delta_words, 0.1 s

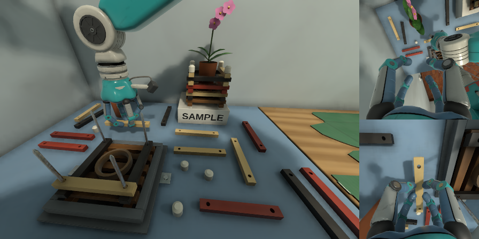R -152 197 293, -1 100 0, -77 0 -64, 21, tips 0 -16 122, 17 0 121, 0 18 122, -16 0 121. L -250 -82 302, 0 100 0, 91 0 42, 43, tips 0 28 123, 28 0 123, 0 -28 123, -28 0 123. Base. Head -25 33. Camera 245, 0 54 84, 100 0 0

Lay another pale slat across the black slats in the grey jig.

R right 6 up 47 near 16 tipaway 0 close 15t500512493i481500490m500481490r519500490 L right 0 open 1t500500499i500500500m500500500r500500500 B500500500 E500500
